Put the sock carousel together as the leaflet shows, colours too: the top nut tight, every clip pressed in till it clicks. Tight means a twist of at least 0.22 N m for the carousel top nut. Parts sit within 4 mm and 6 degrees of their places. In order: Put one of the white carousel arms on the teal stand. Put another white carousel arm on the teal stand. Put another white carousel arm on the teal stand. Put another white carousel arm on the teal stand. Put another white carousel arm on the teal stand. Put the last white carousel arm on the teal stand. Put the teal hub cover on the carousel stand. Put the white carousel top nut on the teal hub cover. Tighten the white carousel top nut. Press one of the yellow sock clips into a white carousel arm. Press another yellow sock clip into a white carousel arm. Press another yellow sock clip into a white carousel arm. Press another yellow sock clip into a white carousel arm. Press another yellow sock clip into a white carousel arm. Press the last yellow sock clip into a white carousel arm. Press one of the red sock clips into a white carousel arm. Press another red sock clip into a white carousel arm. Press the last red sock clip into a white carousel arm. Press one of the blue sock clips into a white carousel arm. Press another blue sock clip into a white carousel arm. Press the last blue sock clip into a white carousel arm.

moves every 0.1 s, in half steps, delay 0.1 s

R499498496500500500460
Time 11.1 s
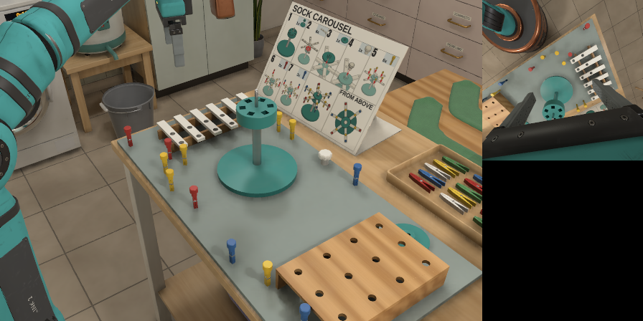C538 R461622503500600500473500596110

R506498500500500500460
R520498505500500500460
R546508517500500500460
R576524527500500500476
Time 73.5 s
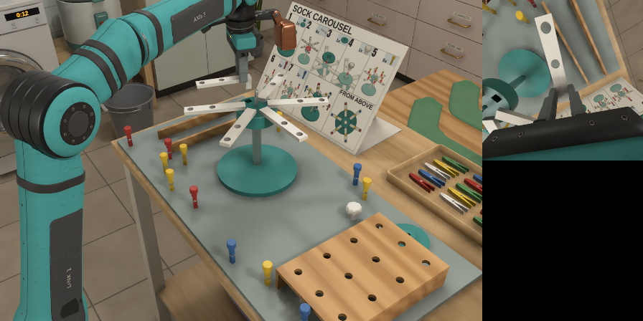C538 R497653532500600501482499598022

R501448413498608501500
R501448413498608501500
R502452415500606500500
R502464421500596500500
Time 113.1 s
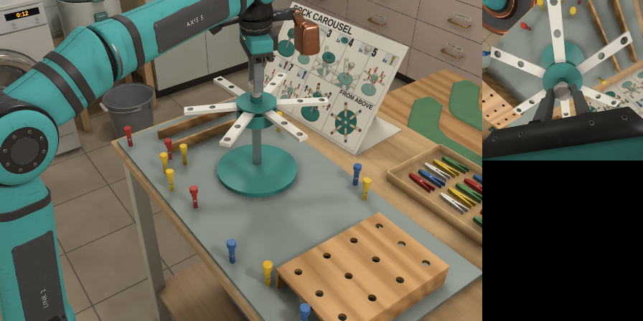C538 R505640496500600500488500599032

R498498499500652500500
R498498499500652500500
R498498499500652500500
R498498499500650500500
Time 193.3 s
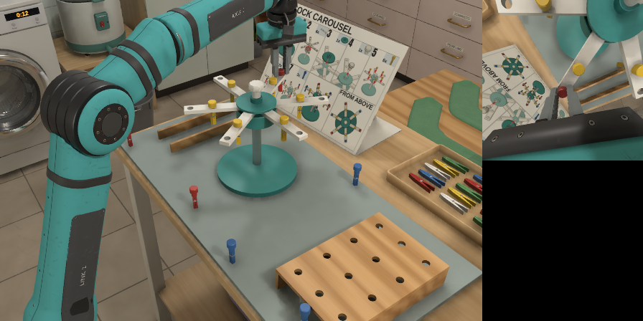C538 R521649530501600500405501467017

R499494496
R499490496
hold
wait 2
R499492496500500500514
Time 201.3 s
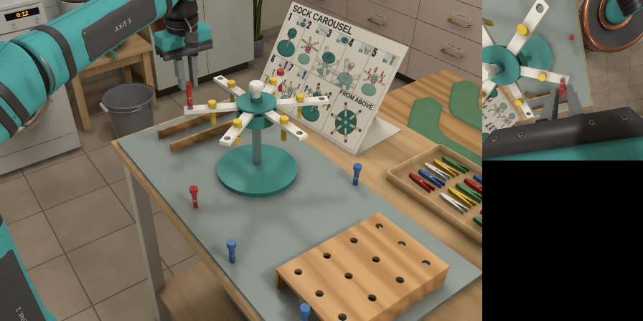C538 R468637493500600500415500448017

R498550499
R498552499
R497544497
R499534496
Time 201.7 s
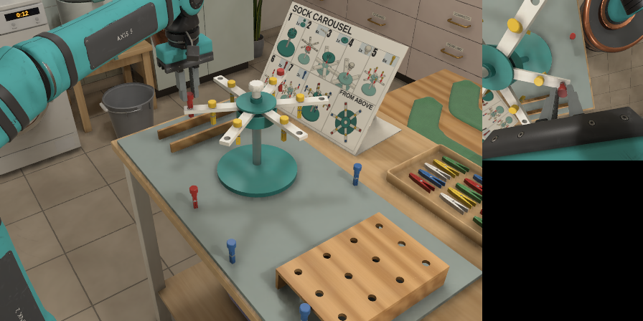C538 R468644493500600500415500448017

R499524496
R499518498
R499516498
R499516498
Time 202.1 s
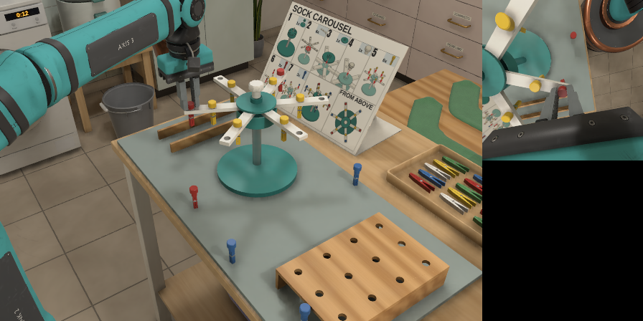C538 R468649493500600500415500448017

R499516498
R499514498
R499502498
R499492498
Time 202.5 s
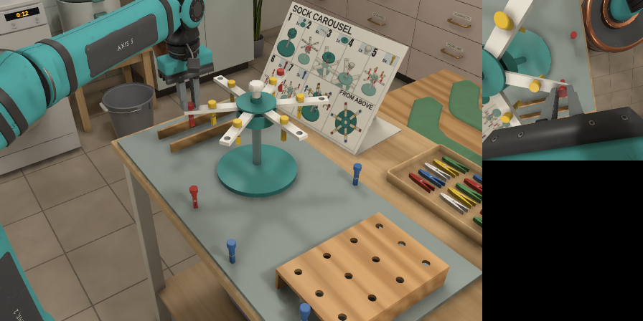C538 R468650493500600501415501448017

R499490498
hold
hold
hold
R499494498500500500514
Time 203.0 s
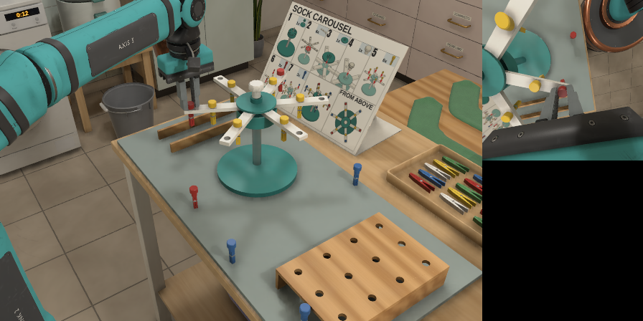C538 R468649493500600500415500448017

hold
hold
hold
R497490497
R497478497
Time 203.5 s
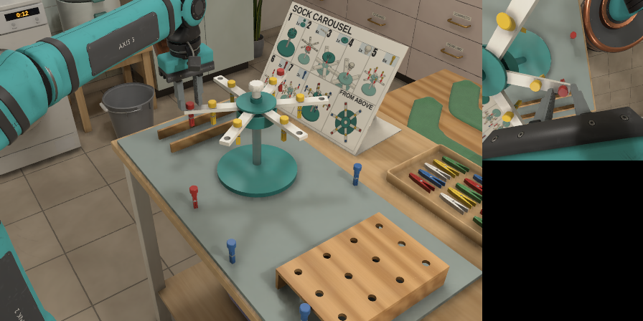C538 R468649493500600500415500448031

R499466488500498500500
R502458475500494500500
R504472447500486500504
R504500416499474498500
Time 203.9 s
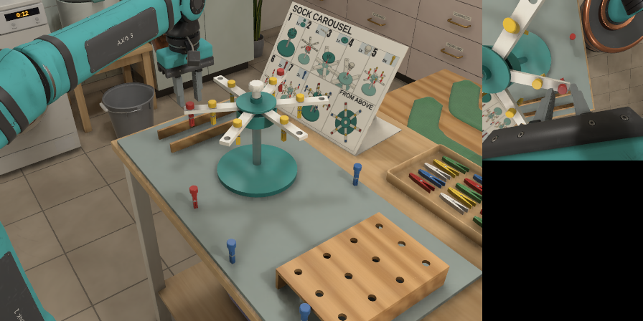C538 R468644491500600500416500446033

R501540394499462498500
R493576390499452498500
R489602397499446498500
R486618409498444499500
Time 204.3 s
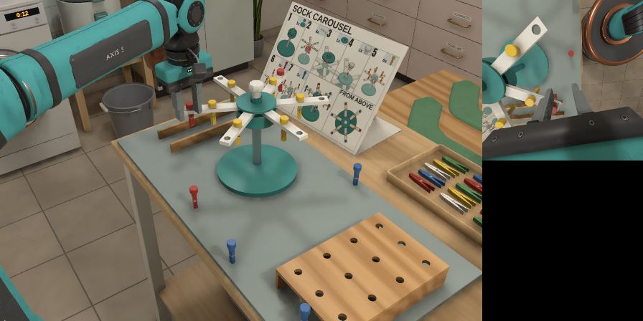C538 R468651476500600500429500430035

R490622426498452501500
R503618449500468500500
R511602470501482502500
R511578487
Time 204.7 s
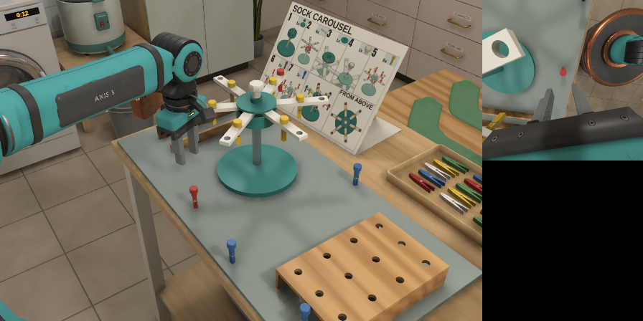C538 R468667465500600500447500415035

R505552495500498500500
R501526498
hold
hold
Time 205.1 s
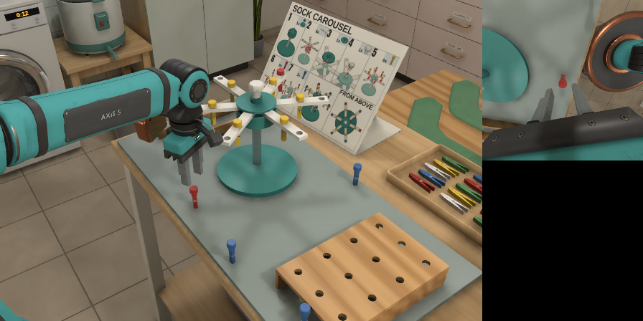C538 R469678464500600500449500414035

hold
R499514498
R499532498
R499546498
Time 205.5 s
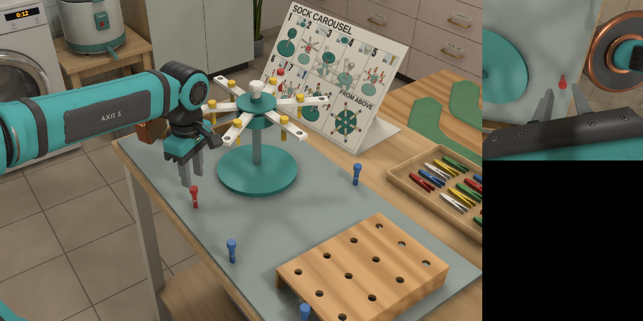C538 R469679464500600500449500414035

R498548499
R498534499
R498518499
hold
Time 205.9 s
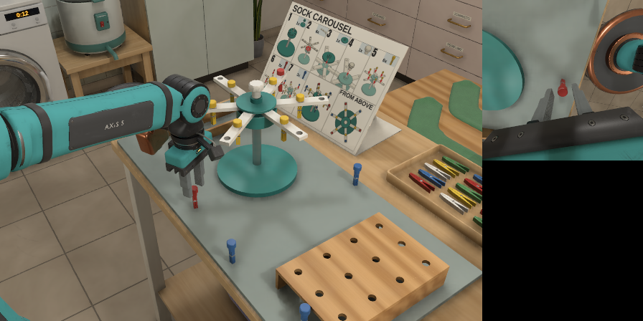C538 R469687464500600500449500414035

hold
hold
R498498501500500500465
hold
hold
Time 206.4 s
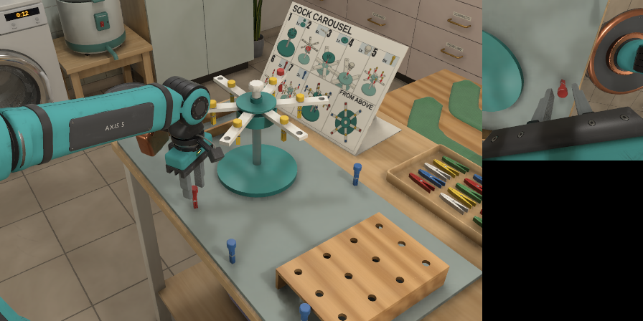C538 R469687464500600500449500414018

R499498498
hold
hold
R499482496
R498462492
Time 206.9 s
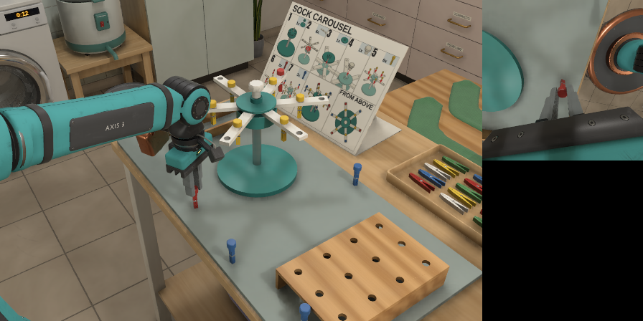C538 R469687464500600500449500414017

R502428477499496498500
R507398457499492496500
R521370439497490497500
R539356429497492497500
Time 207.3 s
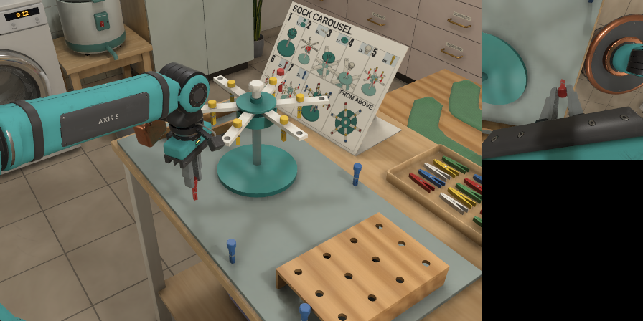C538 R470673459501600500452501412017

R563354433
R585356446
R608368469498500501500
R625382495498502501500
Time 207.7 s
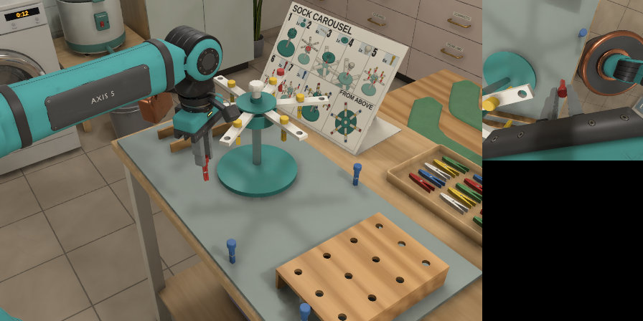C538 R480653451502600500454501411017

R641402524500504500500
R651420544500506500500
R654434558500506500500
R654446564501506502500
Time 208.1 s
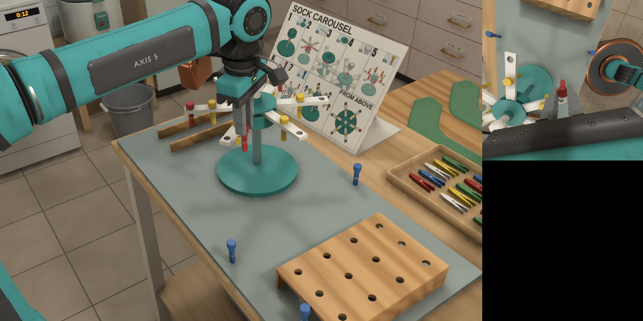C538 R502638454501600500452500412017

R641462562
R620480553500504500500
R582504536
R545520521
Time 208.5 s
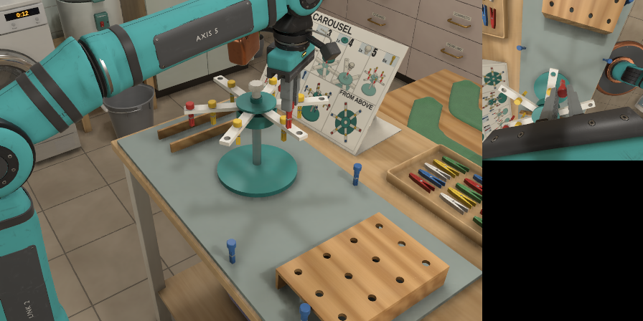C538 R523632463500600500450500413017

R519520509
R505514503
hold
hold
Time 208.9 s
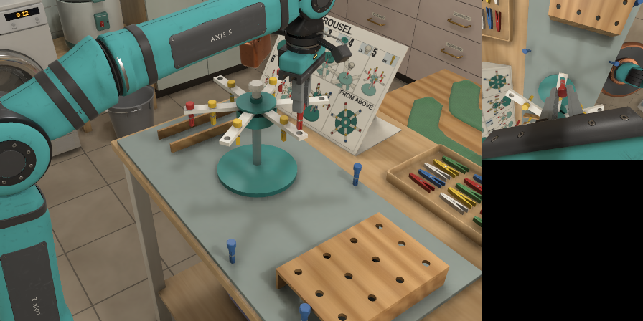C538 R527635465500600500450500414017

hold
hold
R499506498
R501516496
R501532496
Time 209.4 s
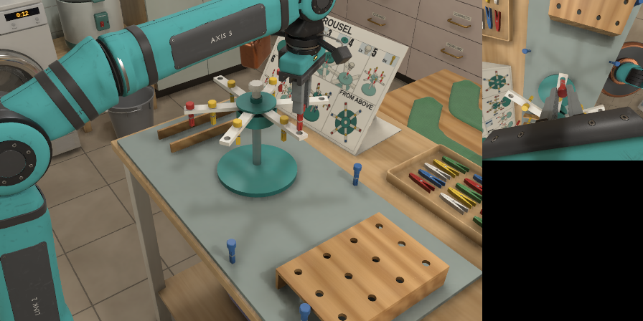C538 R527636465500600500450500414017

R499544496
R498552499
R498552499
R498544499
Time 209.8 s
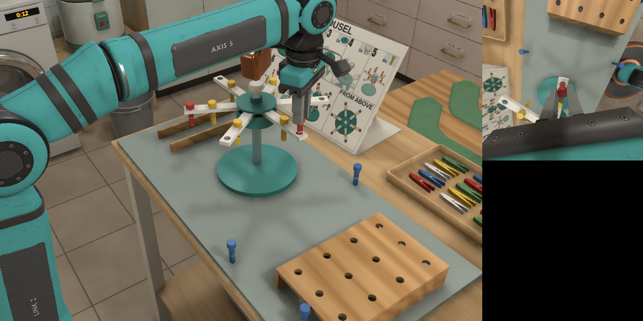C538 R527643465500600500450500414017

R498534499
R498526499
R499520498
R499516498
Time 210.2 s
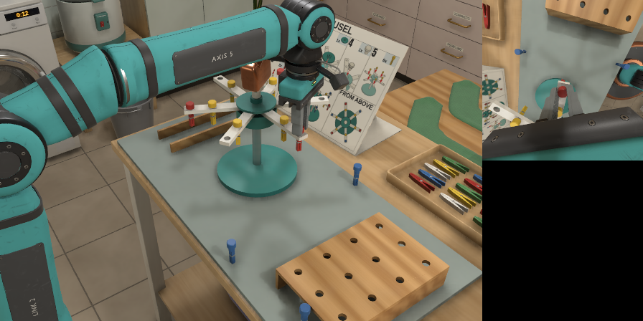C538 R527649465500600500450500414017

R499514498
R499514498
R499512498
R499500498
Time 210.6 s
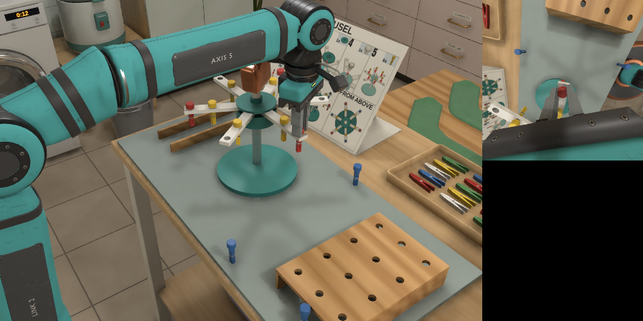C538 R527650465500600500450500414017

R499490498
R499488498
hold
hold
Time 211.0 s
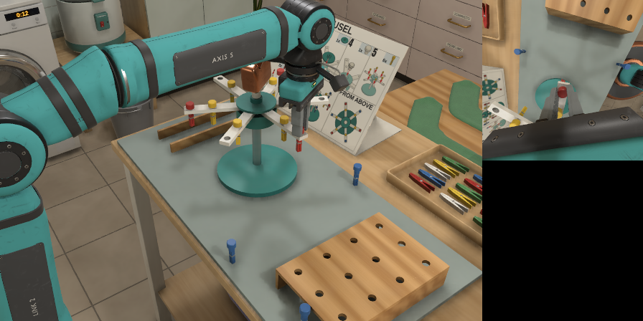C538 R527649466500600500450500414017

R499490496
hold
hold
R499490496500502500514
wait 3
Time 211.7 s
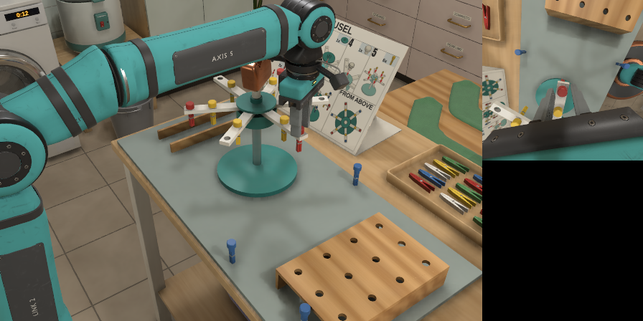C538 R527648465500600500449500414031

R498492499
R498478499
R491462490
R481452476
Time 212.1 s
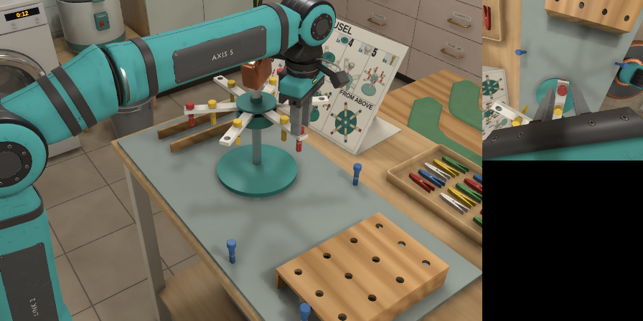C538 R527647465500600500449500414031

R460460453500500500504
R434482423
R415516401500502500500
R408548390
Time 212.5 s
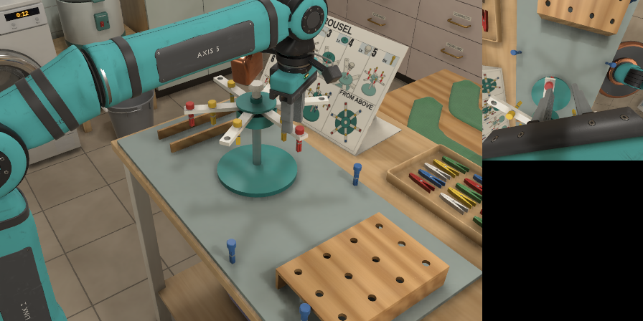C538 R521642458500600500449500414035

R408574390500504500500
R409590394500504500500
R410598396500504500500
R410602398500504500500
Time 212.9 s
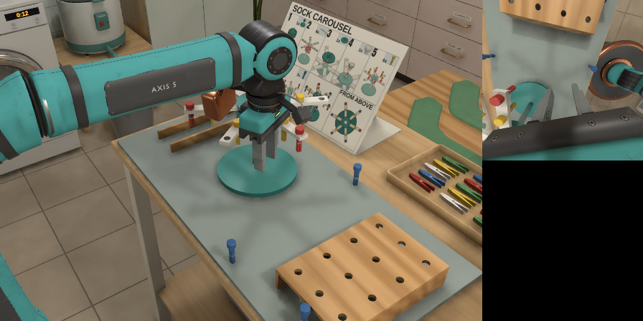C538 R507653441500600500447500415035

R416604404
R425602414
R443592435500502500500
R464574458
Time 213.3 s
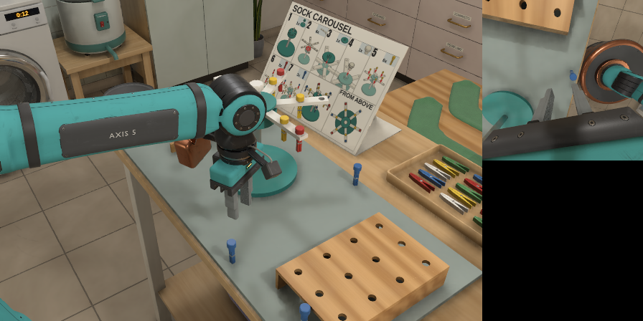C538 R494670426500600500446500416035

R482550478
R492528492
hold
hold
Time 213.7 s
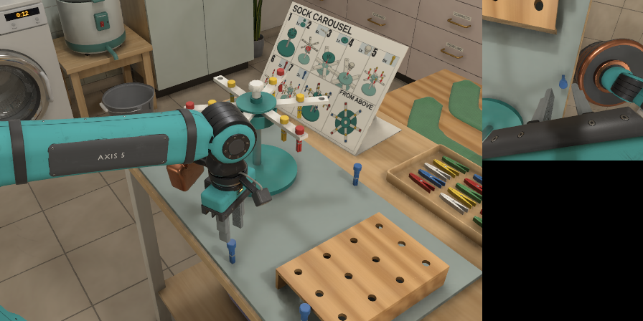C538 R491678422500600500445500416035

hold
hold
R498514499
R498532499
R498546499
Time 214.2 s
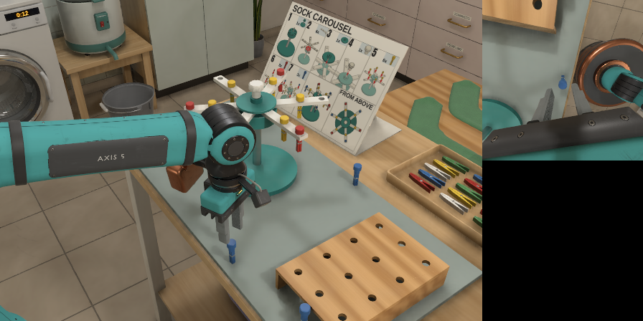C538 R491680422500600500445500416035

R498548499
R498534499
hold
hold
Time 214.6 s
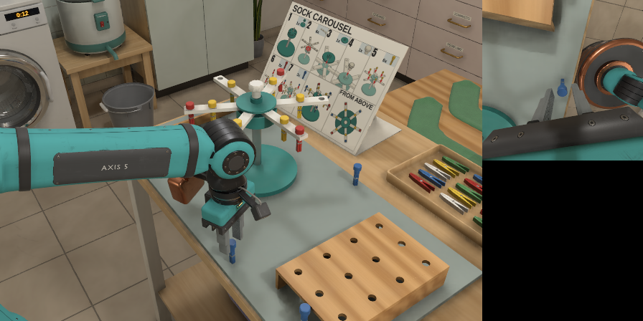C538 R491687422500600500445500416035

hold
R500498500500500500465
hold
hold
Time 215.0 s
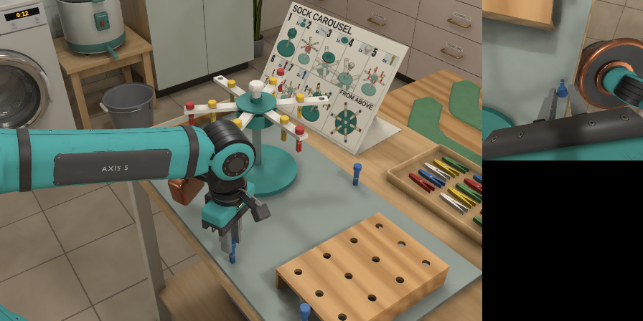C538 R491687422500600500445500416018

hold
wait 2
R498484501
R495464505
R491428519
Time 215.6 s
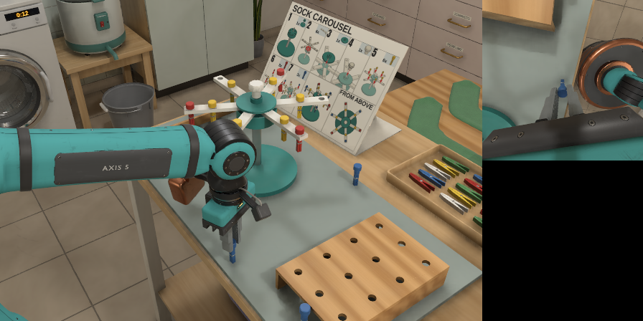C538 R491686422500600500445500416017

R483398538
R478372556
R473356569
R470350581500500500500
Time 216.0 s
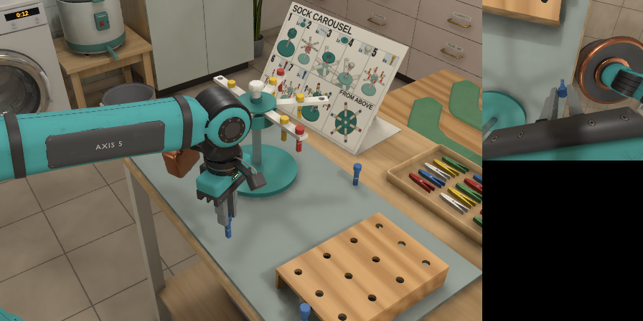C538 R489671428501600500445500416017

R468350589
R469354600
R471362609500500500500
R475374623
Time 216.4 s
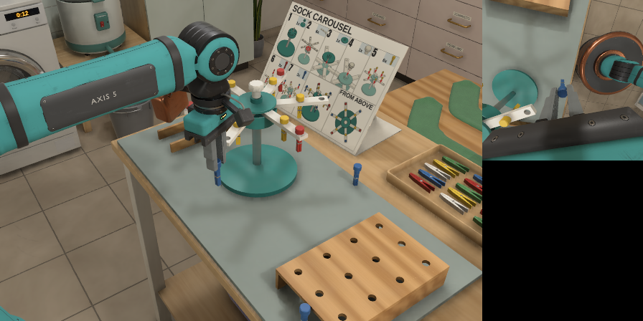C538 R484647442501600500445500416017

R481390636
R487414651
R492438664
R497462673
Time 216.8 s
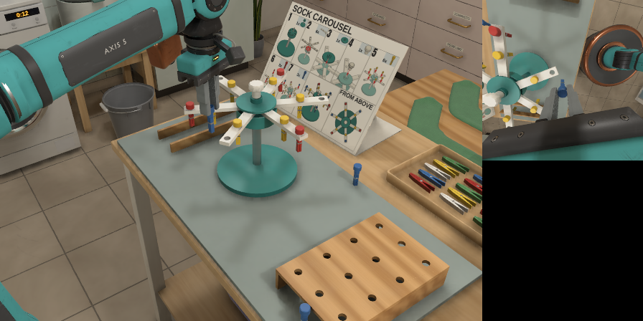C538 R482631463501600499445500416017

R500478676
R504492677
R507500678502500501500
R507508678
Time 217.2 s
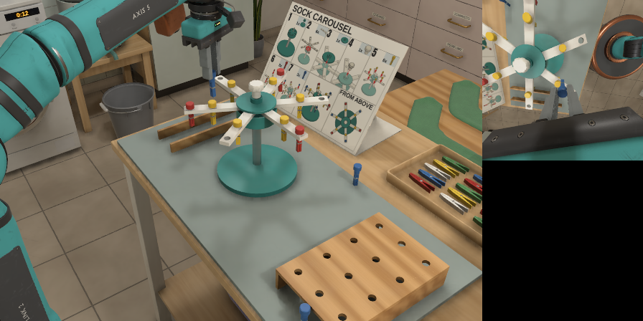C538 R482627491501600499445500416017

R508514676
R508524659
R505532635
R504538592
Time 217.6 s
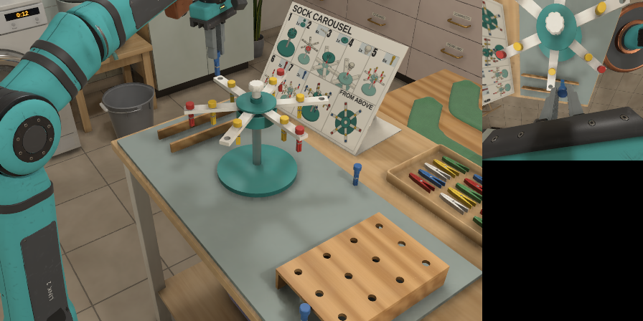C538 R483629518500600499445500416017

R501536551
R501526520
R499514504
hold
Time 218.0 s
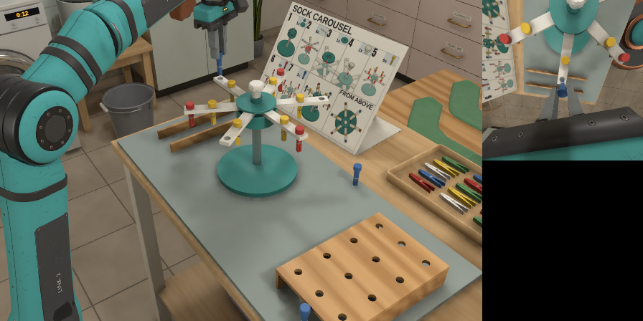C538 R484635527500600500445500416017

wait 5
R499496496
hold
hold
R499504496
R499516496
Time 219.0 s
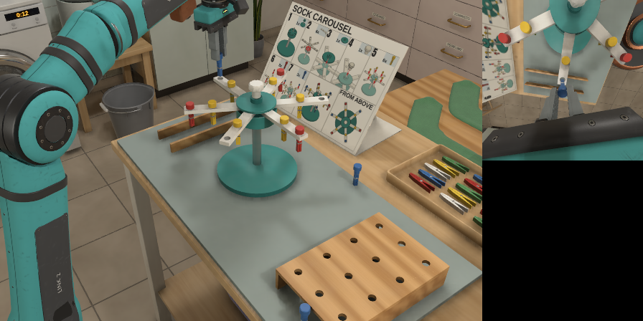C538 R484636527500600500445500416017

R499532496
R499544496
R499550496
R499550498
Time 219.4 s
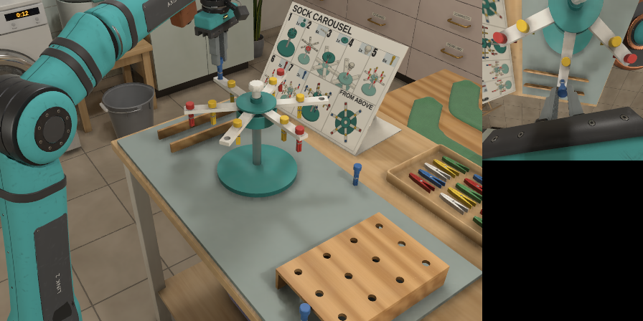C538 R484640527500600500445500416017

R499542498
R499534498
R497524497
R499522496
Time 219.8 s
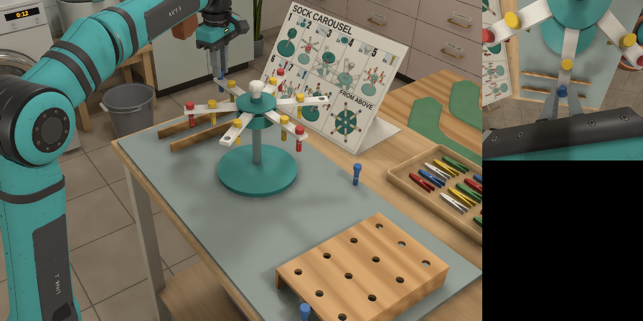C538 R484647527500600500445500416017

R499526496
R499518498
R499512496
R499510496
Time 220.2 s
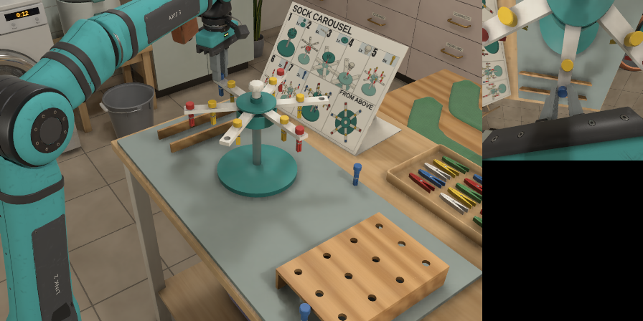C538 R484650527500600500445501416017

R499500496
R499490496
R501488496
hold
R499490496
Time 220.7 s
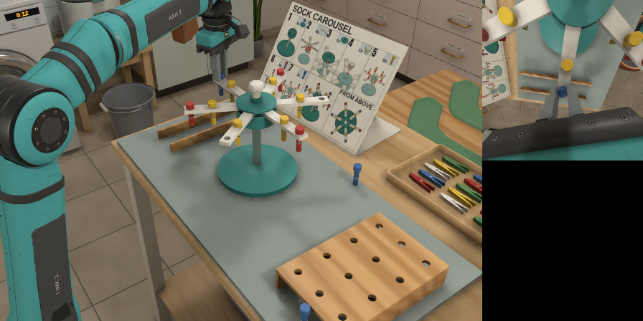C538 R484649527500600500445500416017

hold
hold
R499492496500500500514
hold
hold
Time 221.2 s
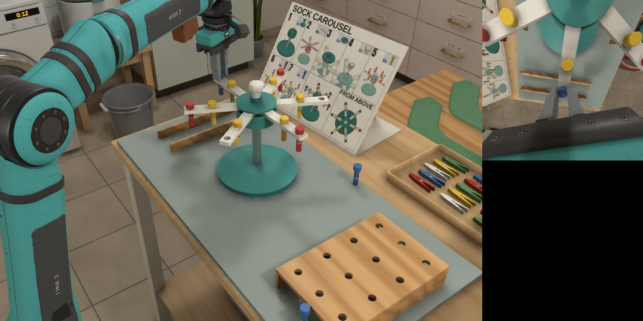C538 R484649527500600500445500416031

hold
R499490498
R499474498
R508460492500498500500
